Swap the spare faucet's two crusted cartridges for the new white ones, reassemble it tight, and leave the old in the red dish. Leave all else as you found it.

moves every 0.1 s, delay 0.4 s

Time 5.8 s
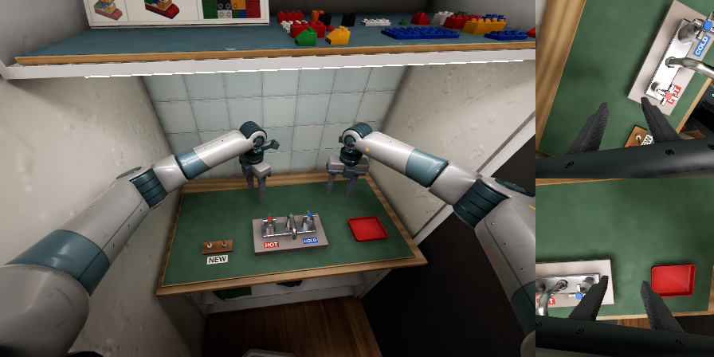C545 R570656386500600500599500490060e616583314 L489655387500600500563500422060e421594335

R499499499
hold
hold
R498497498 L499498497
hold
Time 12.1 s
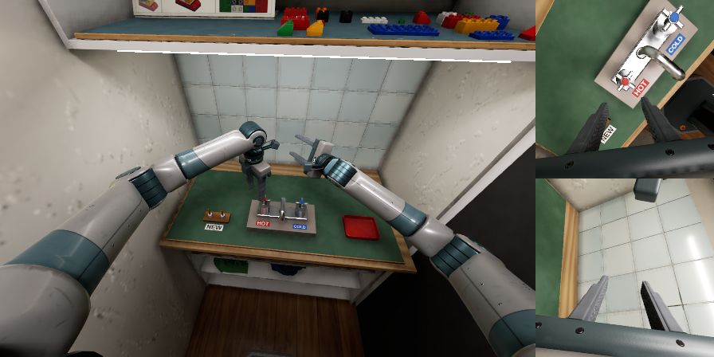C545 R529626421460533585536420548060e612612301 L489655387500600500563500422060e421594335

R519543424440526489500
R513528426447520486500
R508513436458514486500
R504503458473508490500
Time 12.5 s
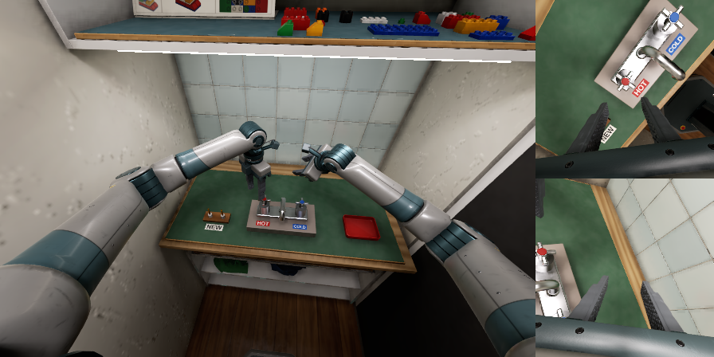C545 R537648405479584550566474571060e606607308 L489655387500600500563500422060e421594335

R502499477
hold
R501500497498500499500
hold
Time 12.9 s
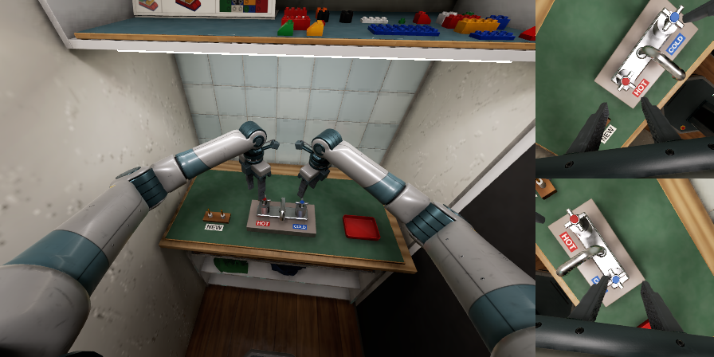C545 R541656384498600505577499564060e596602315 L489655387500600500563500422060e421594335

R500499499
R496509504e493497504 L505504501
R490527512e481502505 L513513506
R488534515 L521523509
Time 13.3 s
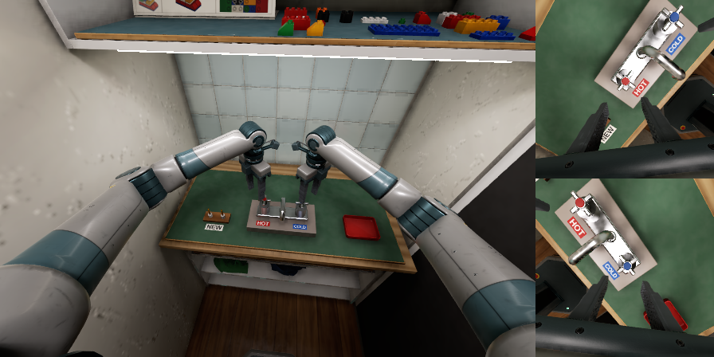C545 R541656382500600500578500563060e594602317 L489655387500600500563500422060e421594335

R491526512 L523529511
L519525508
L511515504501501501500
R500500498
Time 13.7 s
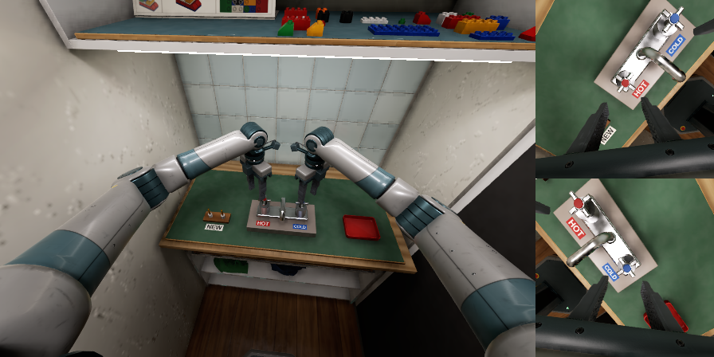C545 R539662385500600500578500563060e591602318 L493659389500600500563500422060e425595336

hold
hold
hold
hold
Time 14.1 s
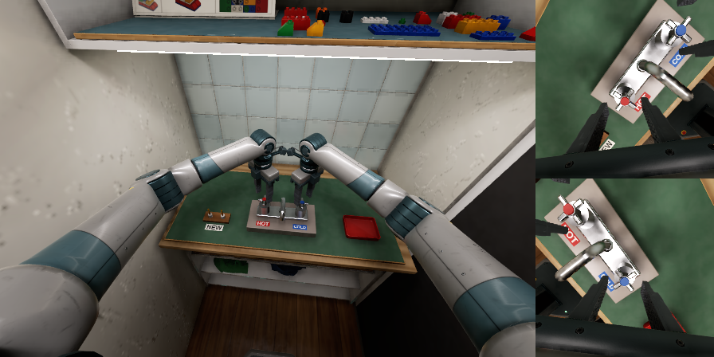C545 R537665386500600500578500563060e588603318 L497665391500600500563500422060e432597335

hold
hold
hold
hold
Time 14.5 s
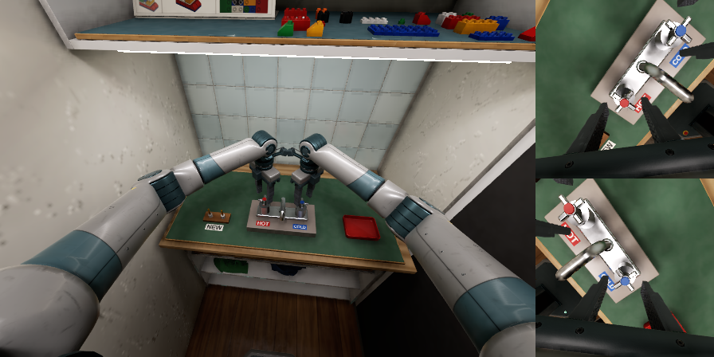C545 R538666386500600500578500563060e589603318 L497665391499600500562500422060e432597336

R500510499 L500510499500499499500
R500520500500501500500 L500520499
R500525499 L500525499
R500520500 L500521499
R500514499 L499514499
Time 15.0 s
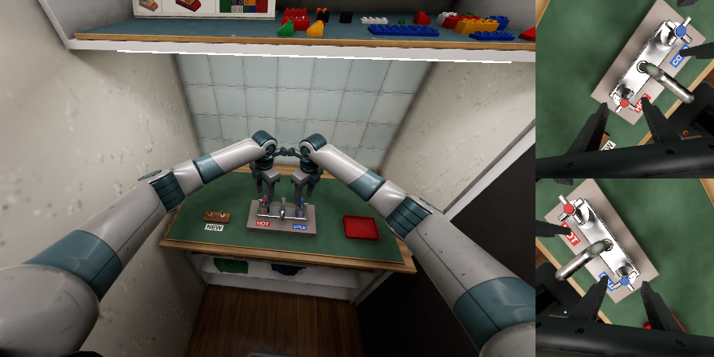C545 R538666386500600500578500563060e588603318 L497665391500600500562500422060e432597336

R500509499 L500509499
R500505498 L500505498
hold
hold
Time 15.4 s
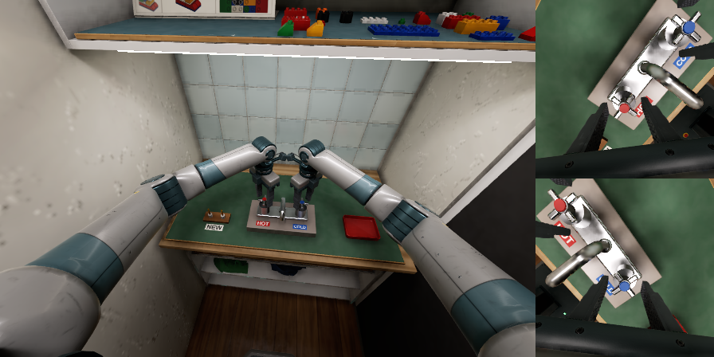C545 R538673387500600500578500562060e587606316 L497673391500600500563500422060e433601334

R500499499500500500460 L500499499500500500460
R500499499500500500460 L500499499500500500460
R500499499500500500460 L500499499500500500460
R500499499500500500490 L500499499500500500490
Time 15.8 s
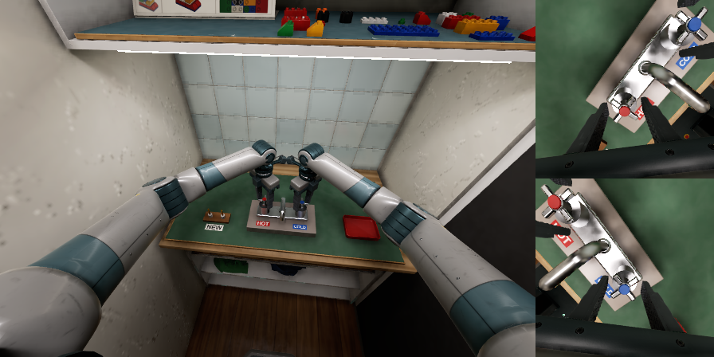C545 R538675387500600500578500562060e587607316 L497675391500600500563500422060e433601334

R500499499500500500490 L500499499500500500490
R500499499500500500490 L500499499500500500490
hold
hold
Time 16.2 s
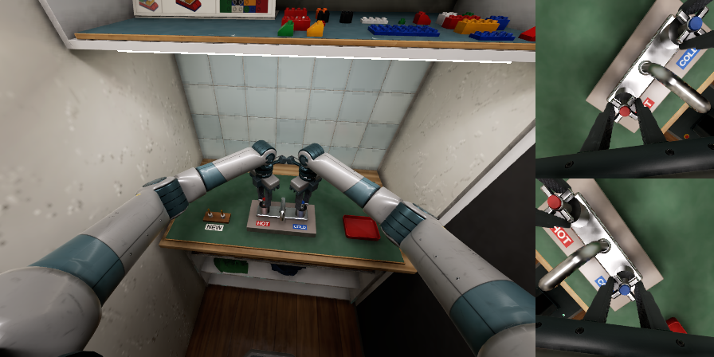C545 R538675387500600500578500562037e586607316 L497675391500600500563500423036e434601334

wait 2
R500496499 L500496499
R500493499 L500493499
R500488499 L500488499
R500482499 L500482499
R500476499 L500477498
R502474497501499500500 L498475497501501500500
R513475491501496500500 L485476493501504500500
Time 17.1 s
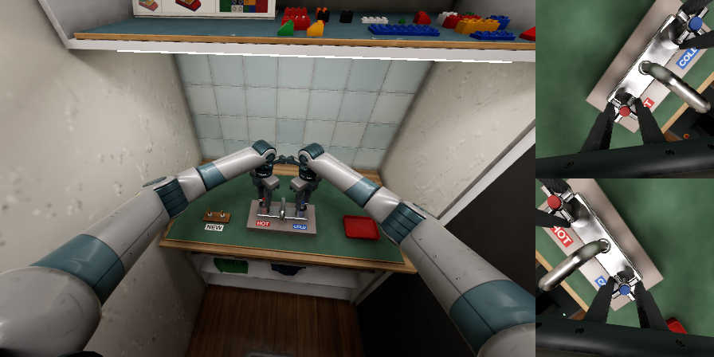C545 R537674386500600499578501562037e586606315 L497674390500600499563499422036e433601333

R527486482501492500500 L470486488500508500500
R537507477500489500500 L459507485500511500500
R542525474499486500500 L454525484499514500500
R541538474499484500500 L454538483499516500500e461513484
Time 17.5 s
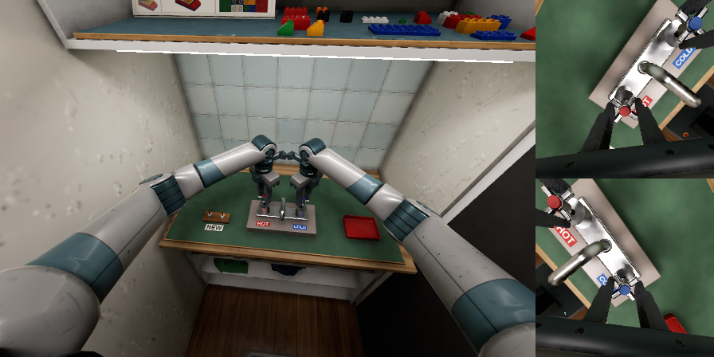C545 R538668386500600500577500563037e589604317 L496668390500600500562500422036e431599335

R540543475500484500500 L456543484500516500500
R537546476500484500500 L459546484500516500500
R533548478500484500500 L463548485500516500500
R526549482500485500500 L470549488500515500500
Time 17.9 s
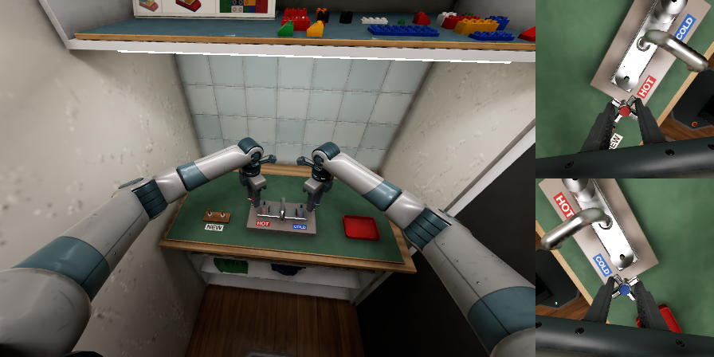C545 R553675378500600500566500576037e602608310 L481675385500600500548500412036e417602331

R519548487500487500500 L478547492500513500500
R511537493501491500500 L488537495500509500500
R505525496 L494525497
R502514498e495503502 L498514498
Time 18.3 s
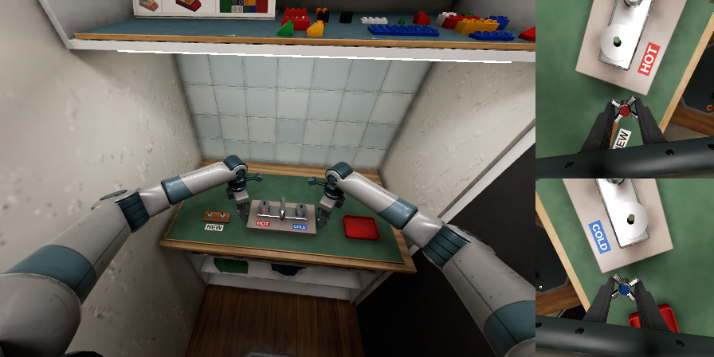C545 R562689372500600500553501585037e610613302 L470689382500600500534500406036e408607325

R500508498e496500503 L500508499
hold
R500501499500500500523 L500502499500500500523
hold
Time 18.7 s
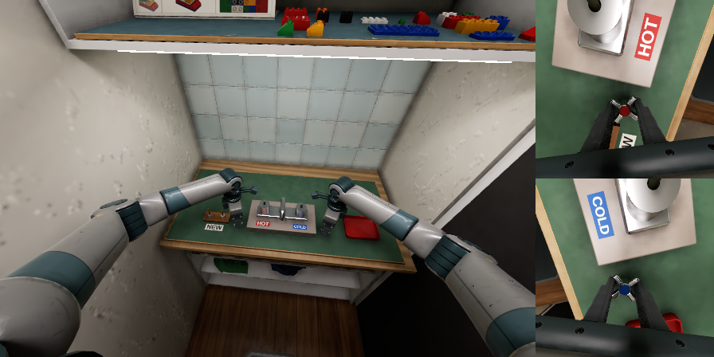C545 R565700370500600500546500589037e610616299 L467700381500600499526499404036e408611322

hold
hold
hold
hold
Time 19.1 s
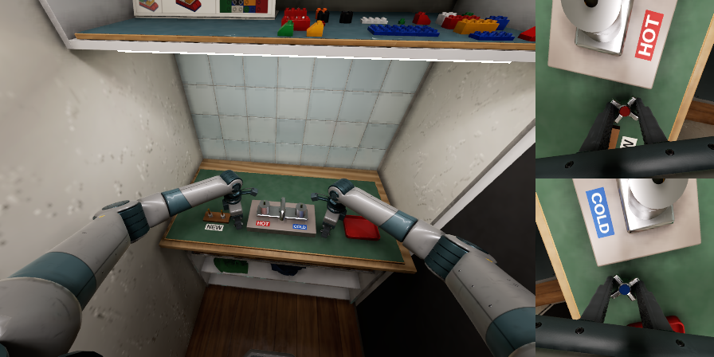C545 R565701370500600500546500589060e610616299 L467701381500600499526499404059e409611323

R499493499 L500492498501500500500
R499486499 L500485498
R500474499 L499474499
R499465499500502499504 L502465500500498500504
R490459505500514500500 L511458503500486500500
R480456511500528500500 L522455507500472500500
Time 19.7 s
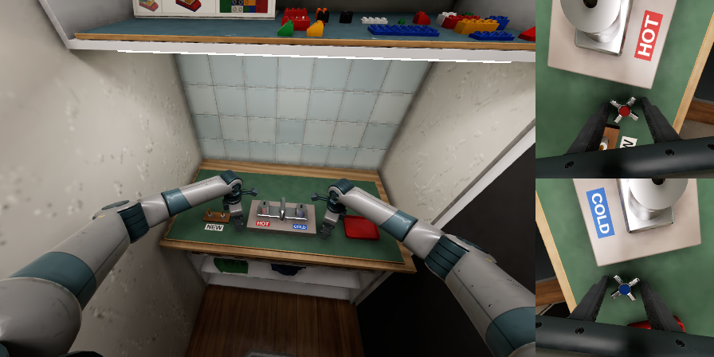C545 R565699370500600500546500589060e610615299 L467699381500600500526500403059e408611322

R469455518499543500500 L534455510500457500500e529489518
R462454522499553500500 L542454514500447500500
R456455525499559500500 L548456516499441500500
R453460526500560500500 L551460516499440500500
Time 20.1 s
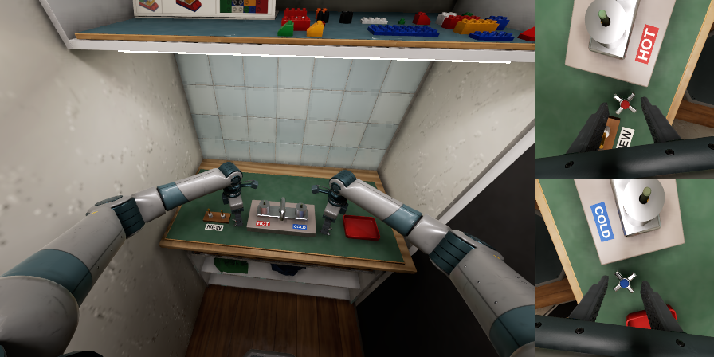C545 R562687372500600501557500582060e611612302 L470687382500600501538500408059e407607325

R453472525500556500500 L551471515500444500500
R457486524500549499500 L547486514500451500500
R470511516500533499500 L534511509500467500500
R483531508500518500500 L518531505
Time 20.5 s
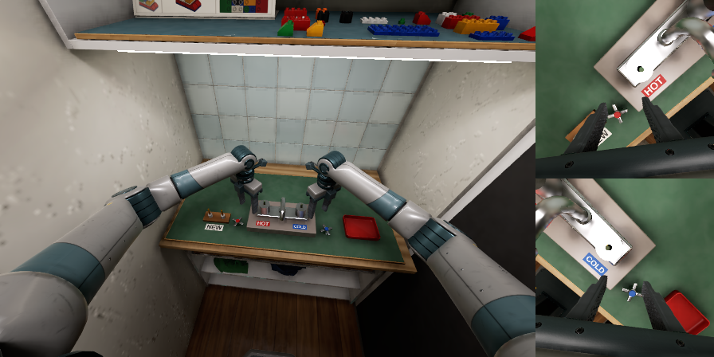C545 R549673380500600500594500534064e598611310 L485673387500600500585500447063e420604330

R494538502 L506539500
R498534499 L502534499501498500500
R500524499501500500500 L500525498
R500517499 L500516499
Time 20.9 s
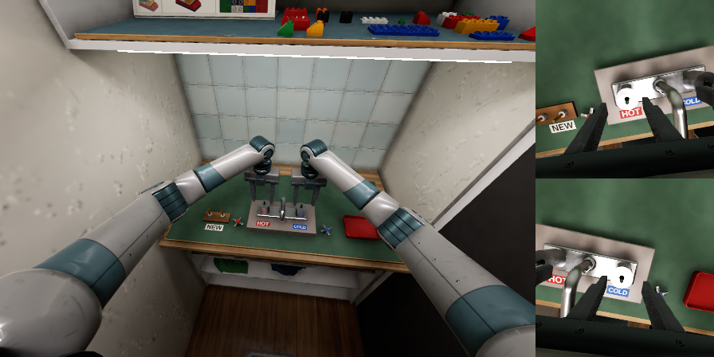C545 R538674387500600499600500491064e583611314 L497674391500600499599500488063e435605332

L500509499
R500504498501500500460 L500504499501500500460
R500501498500500500460e499497503 L500501499500500500460
R500500498500500500460 L500499499500500500460
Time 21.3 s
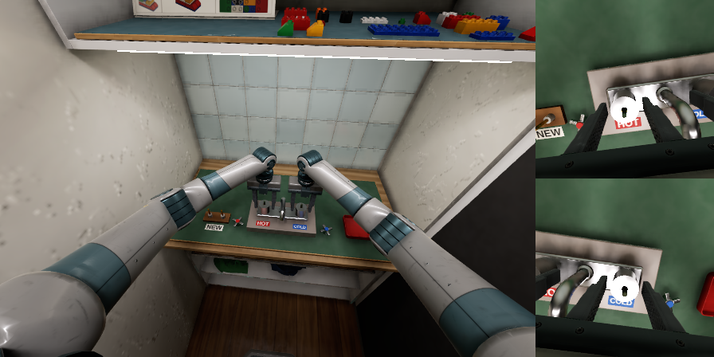C545 R538684387500600499599500489064e580614313 L497684391500600500599500490063e438609330

R500500499500500500490 L499499499500500500490
R500500499500500500490 L499499499500500500490
R500500499500500500490 L499499499500500500490
hold
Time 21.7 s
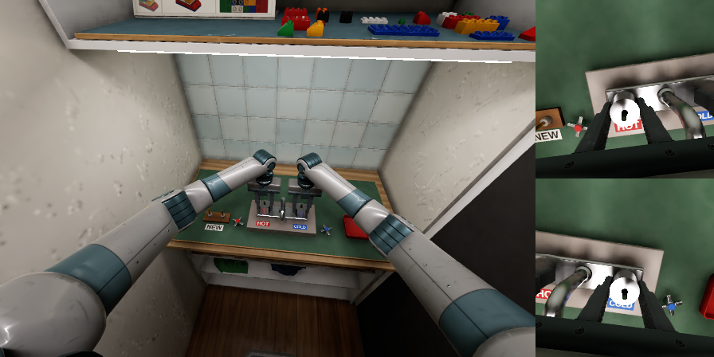C545 R537685387500600500599500489046e580614313 L498685391500600500599500490046e438609330

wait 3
R500493499 L500493498e501494503
R500485499 L500485498
R500472499 L500472499
R500461498 L500462498
R500452498 L500452499
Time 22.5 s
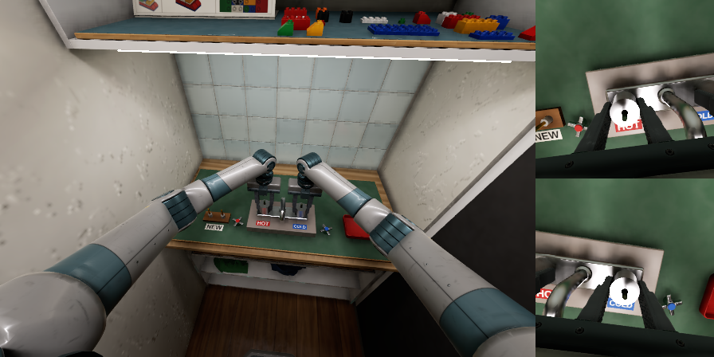C545 R537684387500600500599500489046e581614313 L497684391500600500599500490046e438609330

R503449499 L497449499
R516461501 L485460504
R531479503 L471478509
R542503504 L460503512
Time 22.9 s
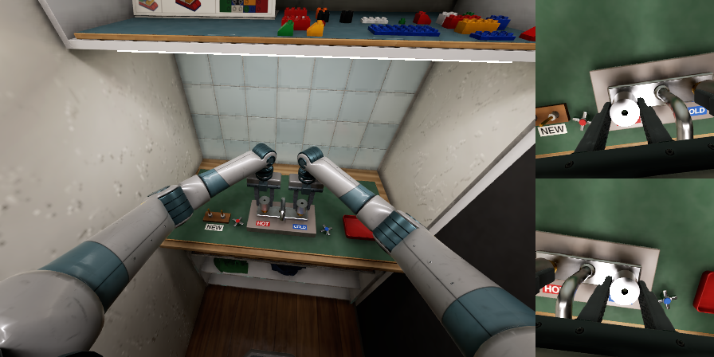C545 R537674387500600500599500489046e583611314 L498674391500600500599500490046e435605332

R545522504 L455523513
R546537503 L456537513
R544544503 L458544513e487509492
R543547503 L460547512e492509494
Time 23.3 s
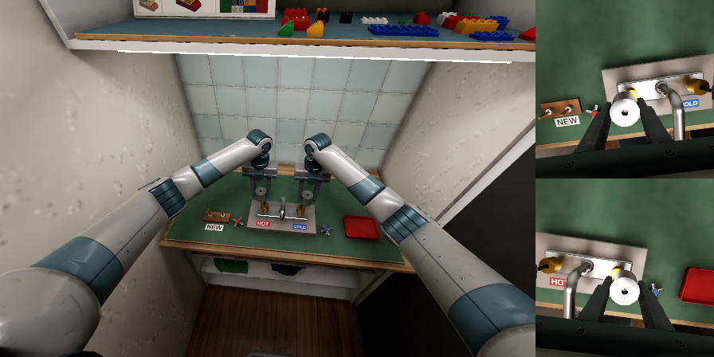C545 R545666388500600500599500489046e589608315 L490665394500600500599500489046e430602333

R540548503 L461548512
R537547503 L465547510
R531543503 L470543508
R521534501 L480533505
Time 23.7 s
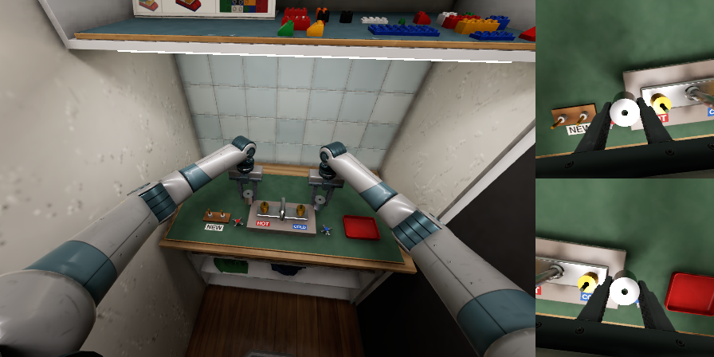C545 R559679389500600499599500489046e594611311 L476679398500600499599500489046e424605331

R511523499 L489523502
R504513498 L496514499
R501507498 L498508498
R500503499
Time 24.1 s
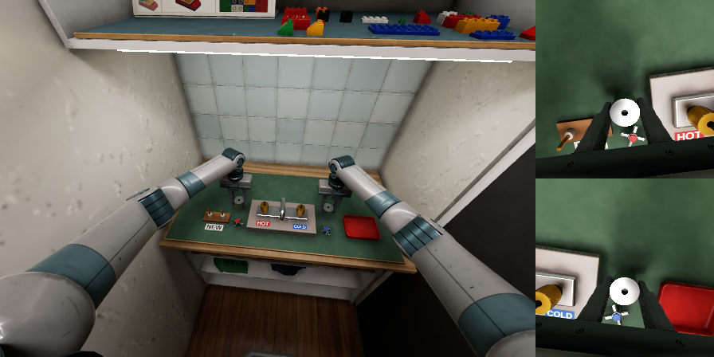C545 R570693390499600499599500489046e594613309 L466693401500600499599500490046e424608329

R499501499500500500518 L500501499501500500518
hold
L500499499
L500499499500500500500
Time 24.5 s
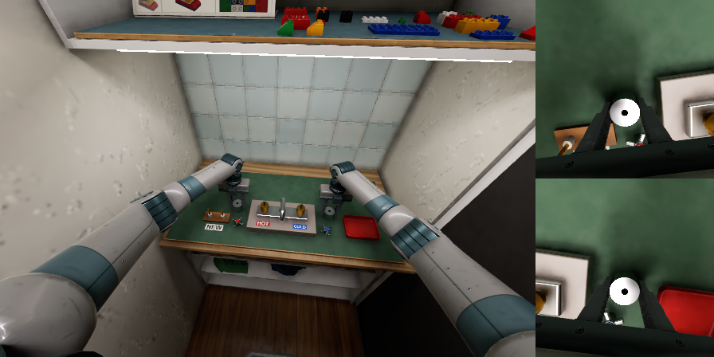C545 R571697390500600500599500489046e593614309 L465697402500600500599500489046e426609328

hold
hold
hold
hold
hold
